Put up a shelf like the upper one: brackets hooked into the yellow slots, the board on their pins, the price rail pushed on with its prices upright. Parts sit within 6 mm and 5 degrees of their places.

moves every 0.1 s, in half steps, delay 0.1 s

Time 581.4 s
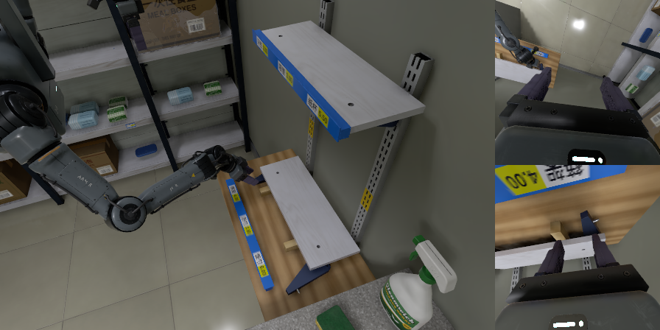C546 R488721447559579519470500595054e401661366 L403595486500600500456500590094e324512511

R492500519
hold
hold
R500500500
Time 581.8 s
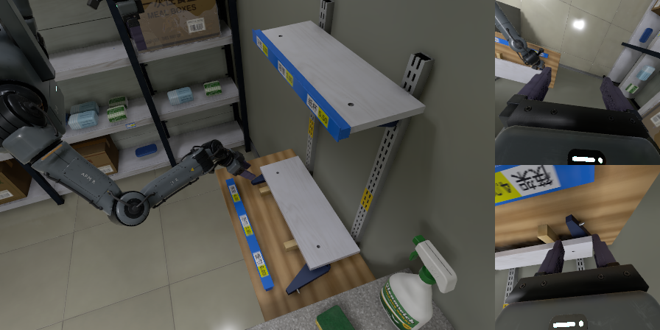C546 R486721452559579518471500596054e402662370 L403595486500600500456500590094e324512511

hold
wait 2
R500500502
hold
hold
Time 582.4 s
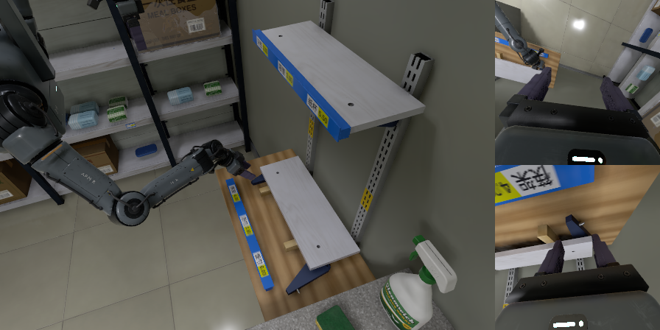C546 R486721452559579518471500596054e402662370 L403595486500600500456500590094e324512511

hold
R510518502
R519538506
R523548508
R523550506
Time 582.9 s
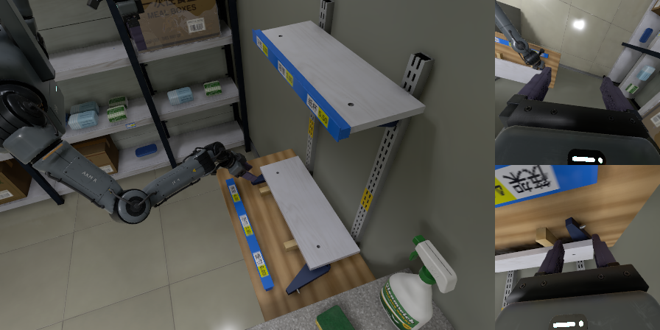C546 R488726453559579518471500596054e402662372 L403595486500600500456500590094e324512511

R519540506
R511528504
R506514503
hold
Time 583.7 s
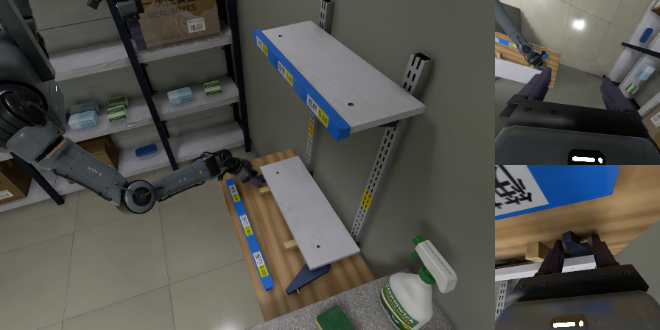C546 R492735454559579518470500595054e404662379 L403595486500600500456500590094e324512511

hold
R500500500500500502460
hold
R500500500500500500500
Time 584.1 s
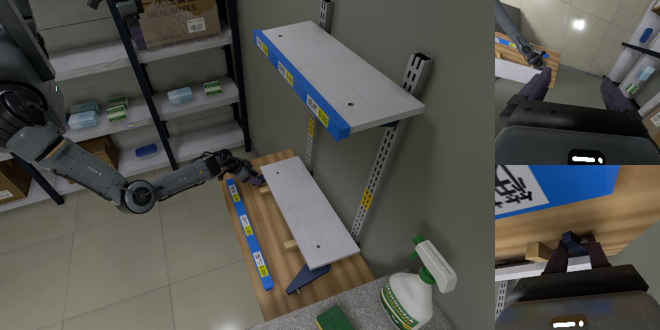C546 R492735454559579518470500595039e404662379 L403595486500600500456500590094e324512511

hold
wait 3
R496490499499500506500e507494497
R491480496496500511500
R472478489496500511500
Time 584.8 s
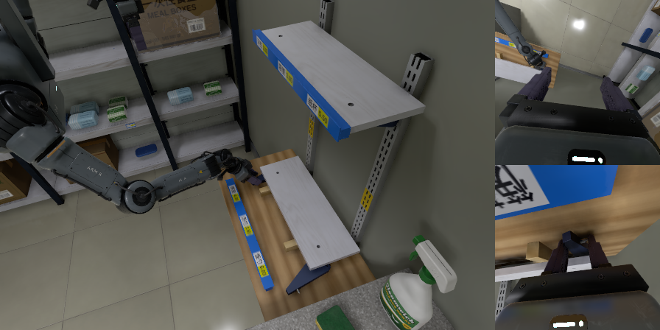C546 R491735454557580518470500595039e405661379 L403595486500600500456500590094e324512511

R448484484498500510500
R433486479498500510500
R433482479496500511500
R436474482495500517500
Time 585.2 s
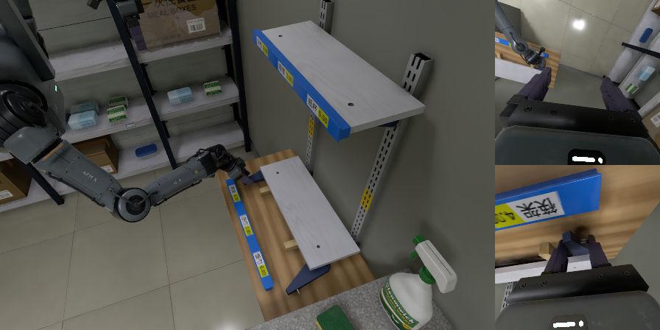C546 R481730451550585516470500595039e400663373 L403595486500600500456500590094e324512511

R438470482494500523500
R437472480497502516500
R438478482506504503500
R458480494522512492500
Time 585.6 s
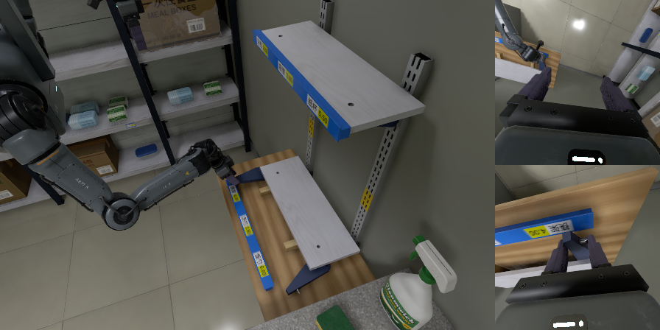C546 R467724447538591513470499596039e390669372 L403595487500600500456500590094e324512511

R482476509537520485500e476492430
R495470517546520484500
R499466516548518483500
R504464513548518483500
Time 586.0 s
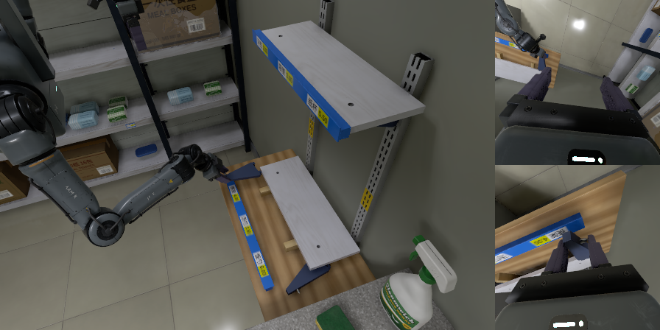C546 R461719447548583529481477596039e382669359 L403595486500600500456500590094e324512511

R513462508550516485500
R528456505551514489500
R540448501552510495500e484498487
R557442499552506504500e508494491
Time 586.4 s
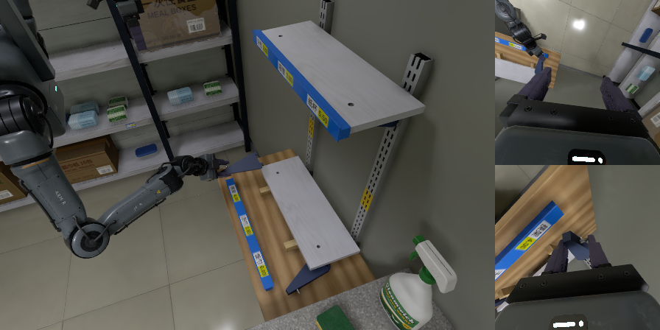C546 R464710450561562550489445583039e375668352 L403595486500600500456500590094e324512511

R572438495551502512500
R580434495547496521500
R582430497544492527500
R582428499541492530500
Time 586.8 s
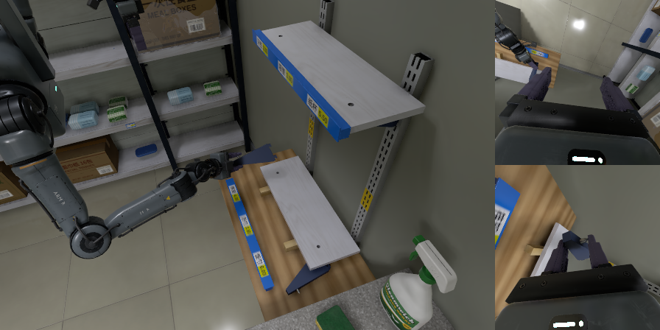C546 R478697449557544569497417556039e381666352 L403595486500600500456500590094e324512511

R575428502540490534500
R568426505538488534500
R566426506536490533500
R564436508533492531500
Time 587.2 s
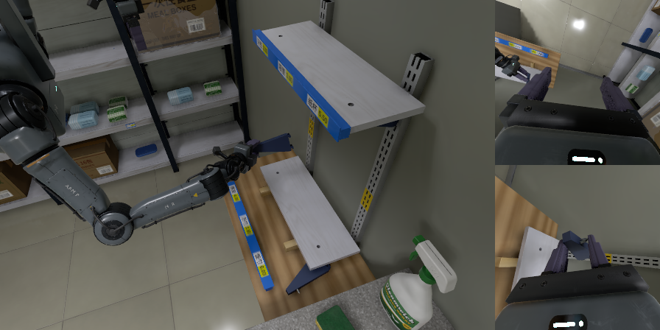C546 R495681449541533585517405528039e399660358 L403595486500600500456500590094e324512511

R561450513526494525500
R552470514514496515500
R543488512
R523500506
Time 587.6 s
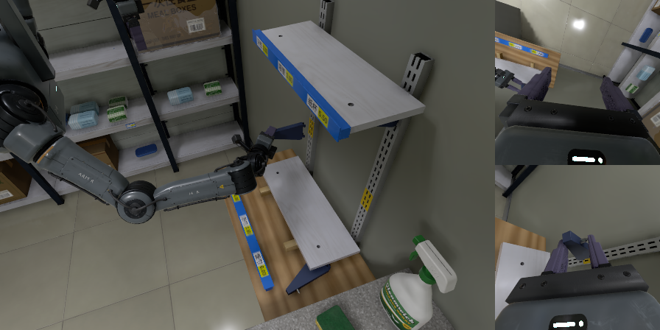C546 R509670452531522593534407511039e416649368 L403595486500600500456500590094e324512511

hold
hold
hold
hold
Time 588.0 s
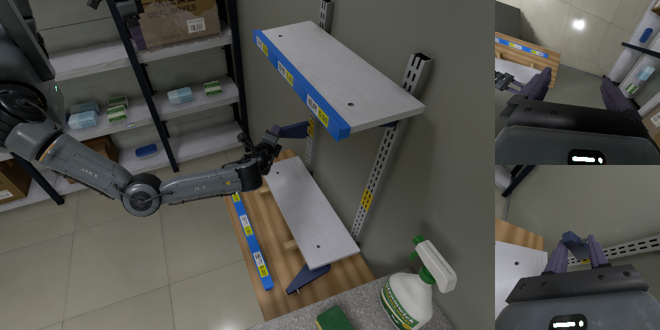C546 R511670453531523592534407511039e418647370 L403595486500600500456500590094e324512511

R502500502504500499500
R504500503
R507500503
R512498502
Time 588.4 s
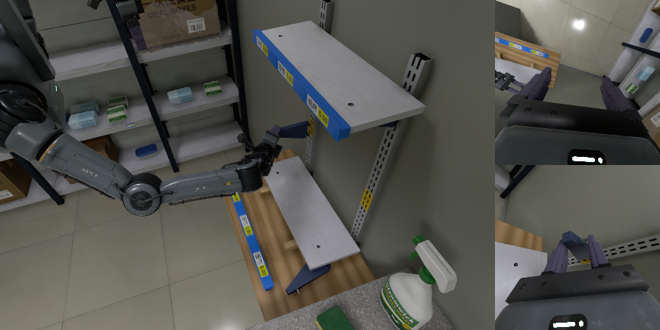C546 R512670453531521593534407510039e419647370 L403595486500600500456500590094e324512511

R512498502
R509500504
R509500504
R511500504
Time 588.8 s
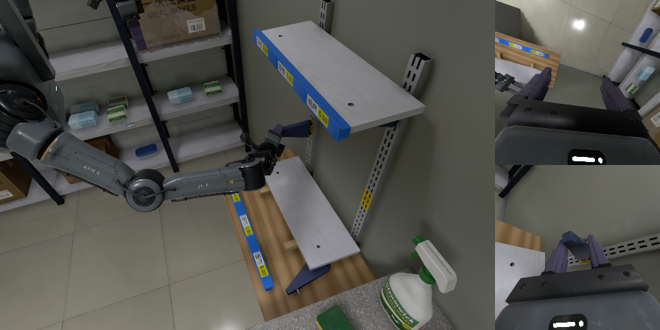C546 R514670454531521593534407510039e421645372 L403595486500600500456500590094e324512511

R512498502
R512498502
R506504501
R504508501
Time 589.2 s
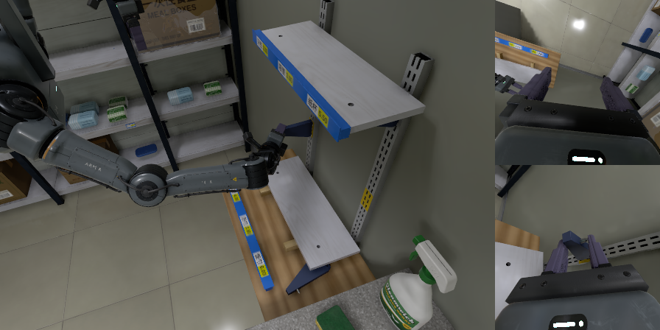C546 R516670454531521593534407510039e423642374 L403595486500600500456500590094e324512511

R502510502
R500508502
R498504500
R496502499
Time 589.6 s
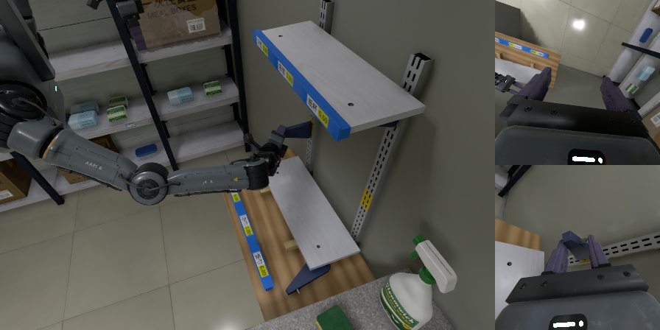C546 R516672454531521593534406510039e424642375 L403595486500600500456500590094e324512511

hold
hold
R498502500502500502515
hold
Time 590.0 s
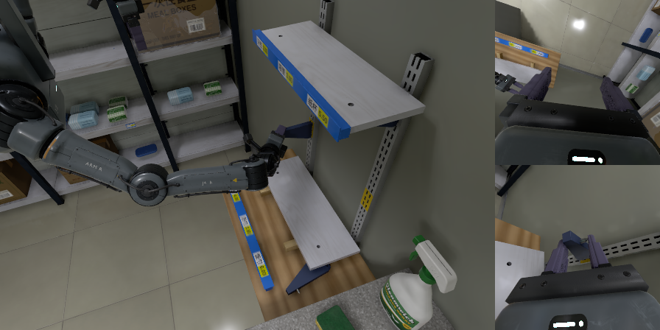C546 R516672454531521593534406510039e423642374 L403595486500600500456500590094e324512511

R500502500
hold
hold
hold
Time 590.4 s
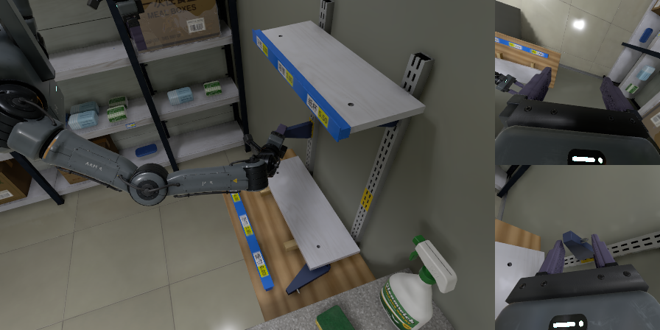C546 R516672454531520593534407509054e423642375 L403595486500600500456500590094e324512511

hold
hold
R492494476498500500500
R485490450496500497500
R483502426487496492500
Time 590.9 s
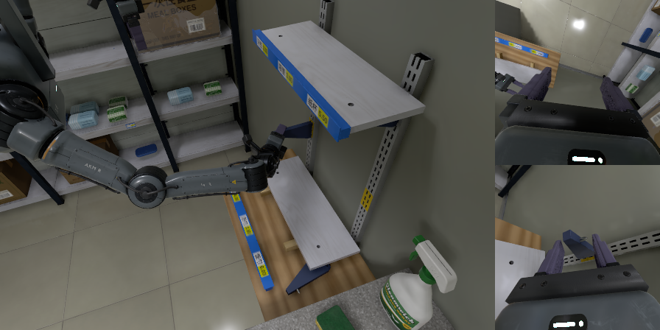C546 R515671451531521593534406510054e422643373 L403595487500600500456500590094e324512511

R488516414476494487500
R497530408467492482500
R499546406459490478500
R503550407457490478500
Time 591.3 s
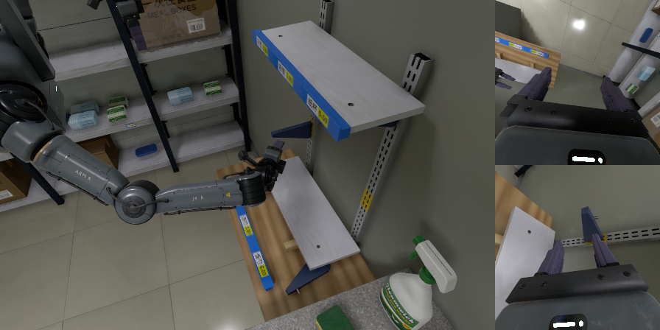C546 R513676432530536588522407530054e420642360 L403595486500600500456500590094e324512511

R503552407457492478500
R504554403457494478500
R502556403459494480500
R504554403461496480500e486482455
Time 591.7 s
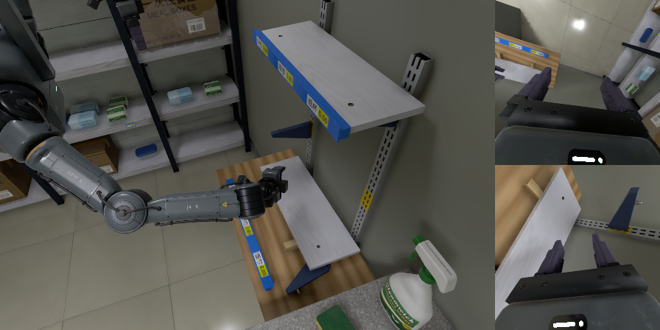C546 R514688410533558575504420560054e419637350 L403595486500600500456500590094e324512511

R502554405463498483500
R500552404464498483500
R498552404464498483500
R498550404466498484500
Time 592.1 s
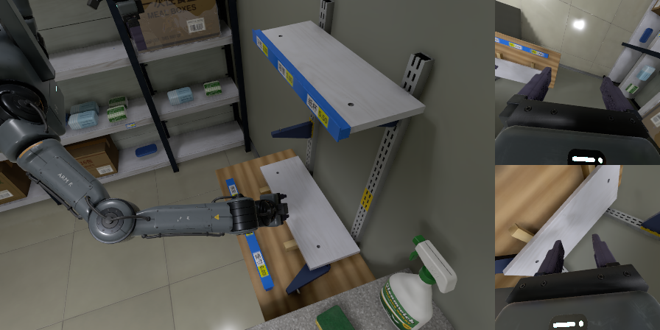C546 R514700389541571557493440580054e415634341 L403595486500600500456500590094e324512511

R496548404466498486500
R494546401466496486500
R492542401466494484500
R488538400468492484500
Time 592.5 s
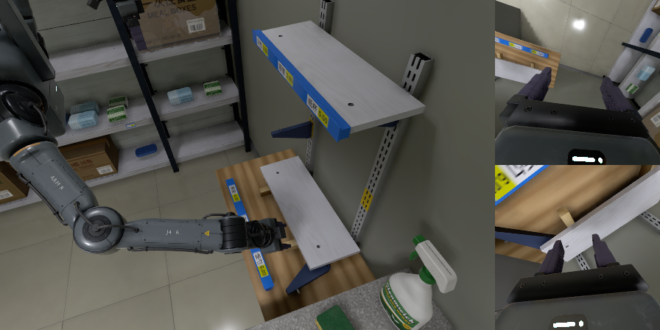C546 R513710367548578539484464592054e410632334 L403595486500600500456500590094e324512511

R486534400468490484500
R488530402468490484500
R486528410472488487500
R489520431478490490500
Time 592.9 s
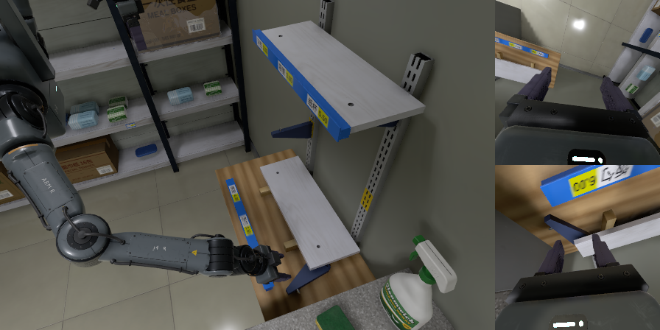C546 R510718345556580524474490596054e404630327 L403595486500600500456500590094e324512511

R491512451483494491500
R495508475
hold
R502500500500500500500
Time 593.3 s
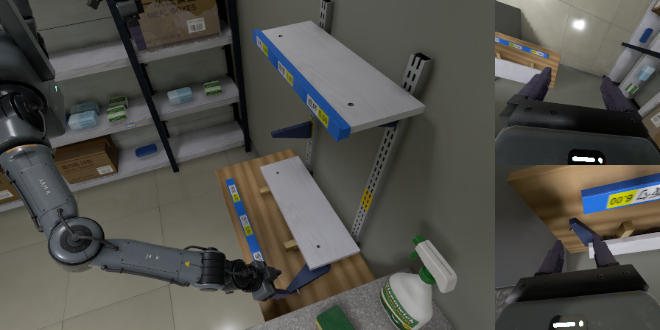C546 R509720336559579519469501595054e401629324 L403595486500600500456500590094e324512511

hold
R500502502
R505518505
R515536507
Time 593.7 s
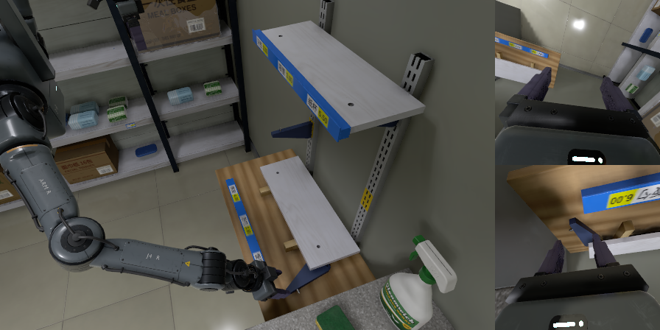C546 R509721336559579518469501595054e401630324 L403595486500600500456500590094e324512511

R520548512
R522554512
R521548510
R515532507
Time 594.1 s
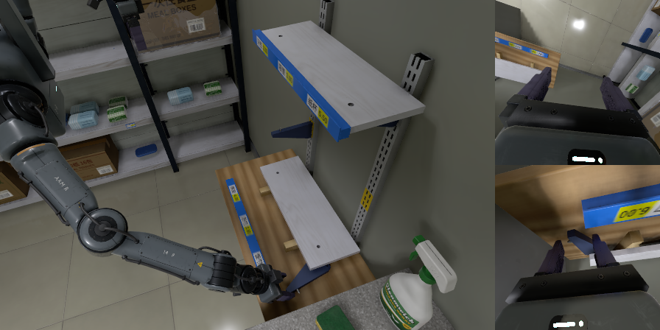C546 R513732338559579519469500595054e408637335 L403595486500600500456500590094e324512511

R507514507
R498504510
R494500511
R495498513
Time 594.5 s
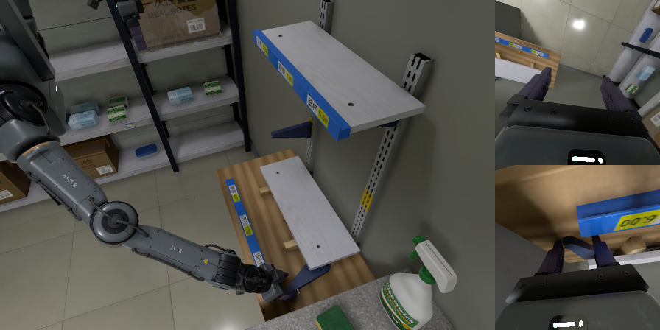C546 R514735340559579519469501595054e411639342 L403595486500600500456500590094e324512511

R494500519
R493500525
R491500529
R490498531
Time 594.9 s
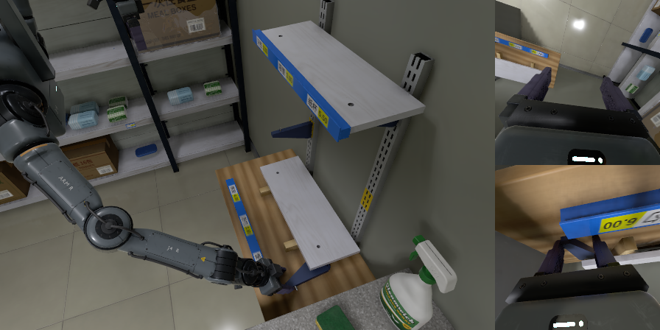C546 R513735345559579518469501595054e408640339 L403595486500600500456500590094e324512511

R490498531
R491500529
R494500519
hold
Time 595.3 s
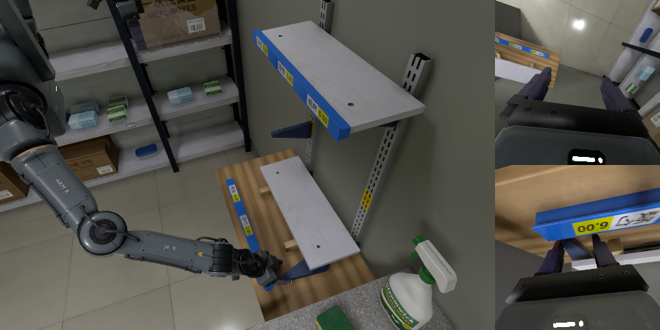C546 R511734351559579518469501595054e405641336 L403595486500600500456500590094e324512511

hold
hold
R503502496500494500500
R506502491502486500500
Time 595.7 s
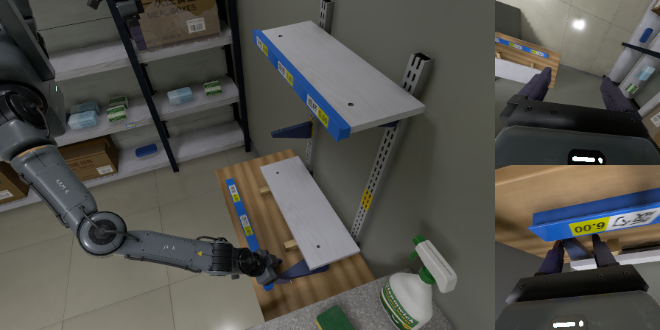C546 R511734351559579519469501595054e405641336 L403595486500600500456500590094e324512511

R510500490502482500500
R512500488500480500500
R510504488500480502500
R508506489500482502500e553486563
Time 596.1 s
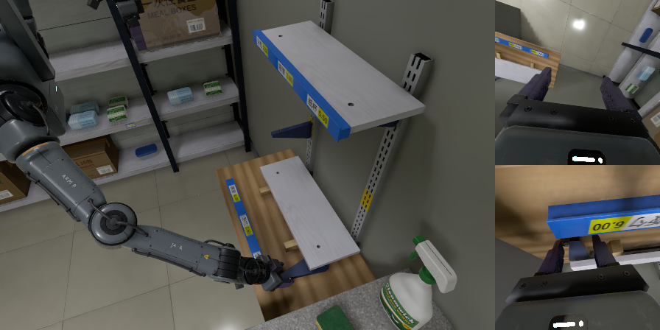C546 R513735349555579527456500590054e411639341 L403595486500600500456500590094e324512511

R507510495502488500500e545492563
R511504498500492500500e533500561
R512498500498494500500e521504549
hold
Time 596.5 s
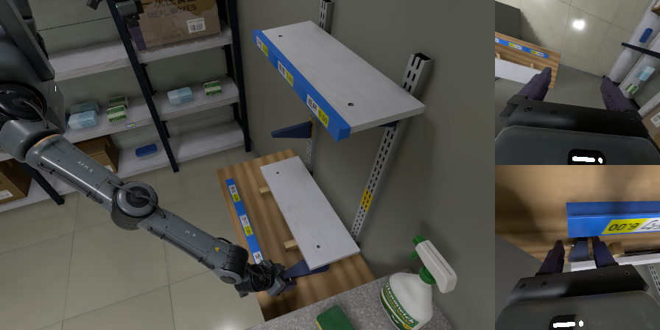C546 R515735347552579532448500585054e420637354 L403595486500600500456500590094e324512511

R502500502500498500500
hold
hold
R500500500500500500460
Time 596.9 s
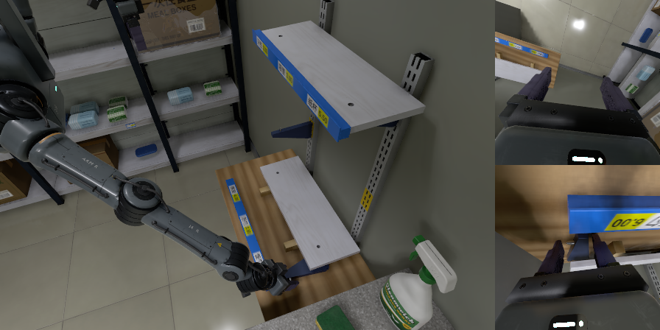C546 R516735348552579533447500585054e421638357 L403595486500600500456500590094e324512511

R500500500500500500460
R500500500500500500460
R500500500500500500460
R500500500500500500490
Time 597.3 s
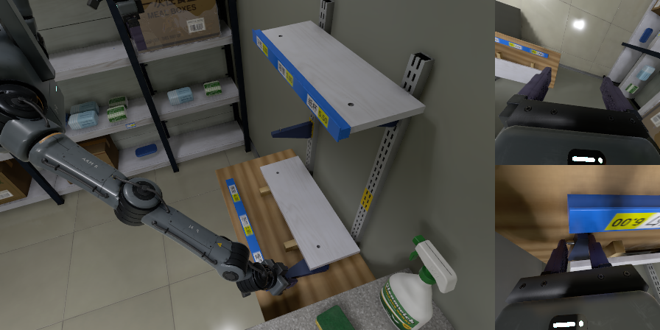C546 R516735348552579533447500585040e421638357 L403595486500600500456500590094e324512511

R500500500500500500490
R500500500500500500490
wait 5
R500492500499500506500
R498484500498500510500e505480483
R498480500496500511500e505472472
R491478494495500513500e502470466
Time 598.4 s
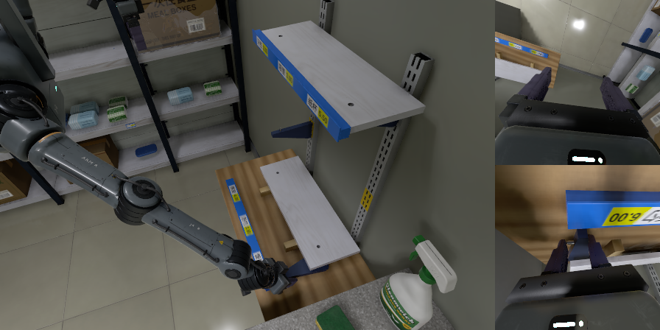C546 R515734348549581532447498585039e422636356 L403595486500600500456500590094e324512511

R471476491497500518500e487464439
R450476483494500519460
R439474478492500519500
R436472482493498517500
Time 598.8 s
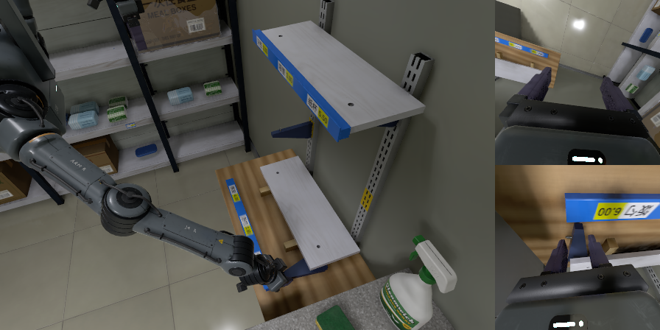C546 R510728346538588528448495585040e419628342 L403595486500600500456500590094e324512511

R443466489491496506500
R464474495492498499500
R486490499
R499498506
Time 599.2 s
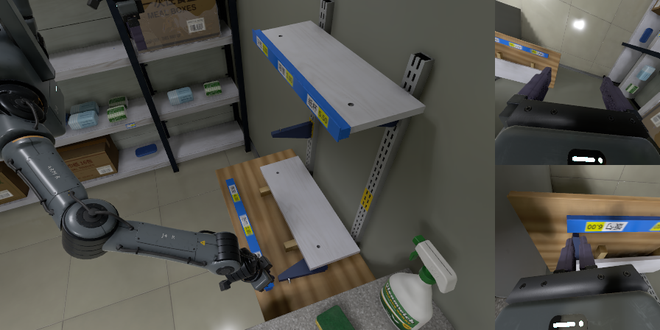C546 R498722342533592522447498585005e411619327 L403595486500600500456500590094e324512511

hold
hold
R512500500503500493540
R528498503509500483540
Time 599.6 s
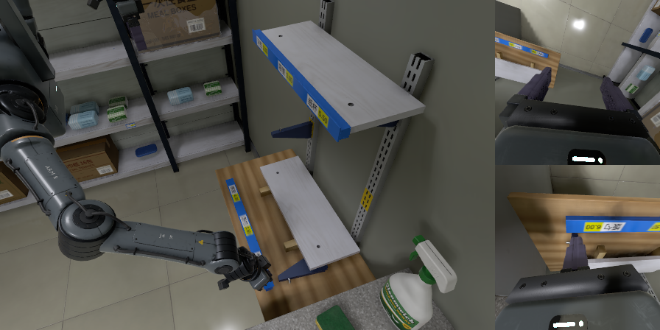C546 R498722343533592523447498585000e410619326 L403595486500600500456500590094e324512511

R536498503512500478540
R538498501513500476540
R534498502510500479540
R524498500507500485529
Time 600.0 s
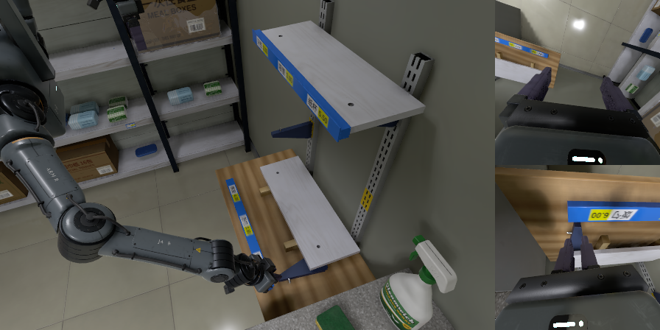C546 R505721343546584530447499585025e409621326 L403595486500600500456500590094e324512511

R514498501504500491500
hold
hold
hold
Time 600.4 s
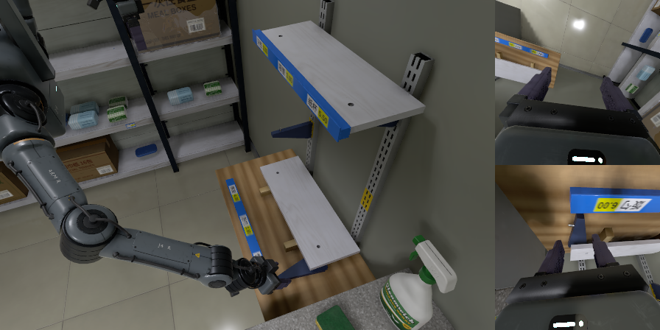C546 R509721344552579533447500585054e409623327 L403595486500600500456500590094e324512511

L500506500
R498498500e498502491 L500516500e500516500
Re495506485 L500524500e498528500
Re495510485 L500528500e498532500
Re494510487 L500528500e498530500
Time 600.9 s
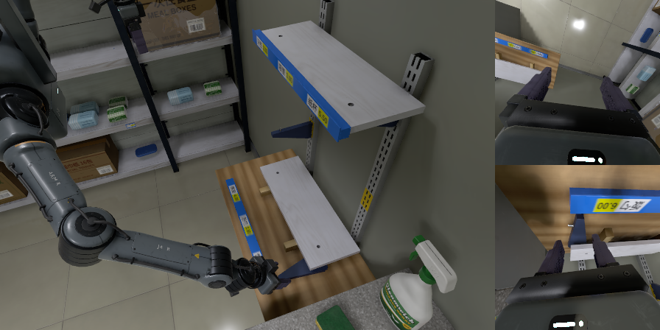C546 R508721344552579533447500585054e408624325 L403598486500600500456500590094e324515511

R502500500e496510489 L500528500e498530500
Re498508491 L500522500e498524500
R500500500 L500514500e500514500
hold
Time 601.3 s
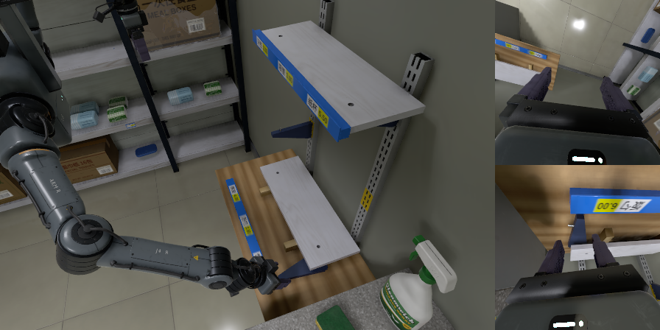C546 R508721344552579532447501585054e407626322 L403604486500600500456500590094e324521511

hold
L500500500
hold
hold
R507520505
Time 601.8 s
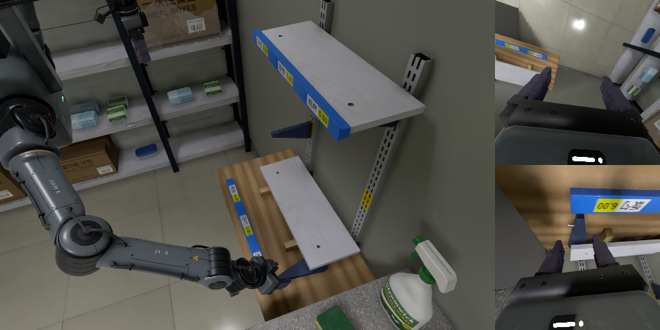C546 R508721343552579532447501585054e407626322 L403605486500600500456500590094e324522511

R516540511502500500500
R521550518
R523550517
R518542512
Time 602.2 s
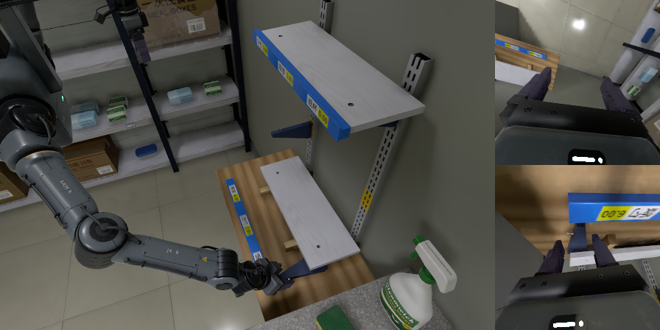C546 R512730346552579534446499584054e410633328 L403605486500600500456500590094e324522511

R513530507
R506516501
hold
hold
